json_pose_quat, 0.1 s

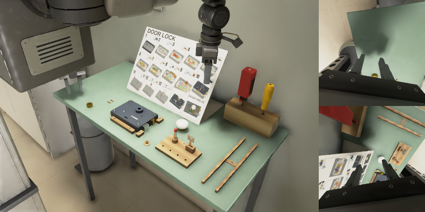R 539 -218 217, 0 0 -100, -83 -55 0, 58. L 316 313 46, 0 0 -100, 94 -34 0, 41. Base. Camera -173 -649 659, 60 56 -57, 68 -74 0
{"right": {"position": [0.539, -0.218, 0.217], "rotation": [0.002, -0.881, 0.473, 0.000], "gripper": 0.058}, "left": {"position": [0.316, 0.313, 0.046], "rotation": [0.001, 0.818, 0.575, 0.001], "gripper": 0.041}, "base": [0.000, 0.000, 0.000]}

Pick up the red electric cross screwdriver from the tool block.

{"right": {"position": [0.593, -0.260, 0.247], "rotation": [0.002, -0.817, 0.577, 0.000]}}
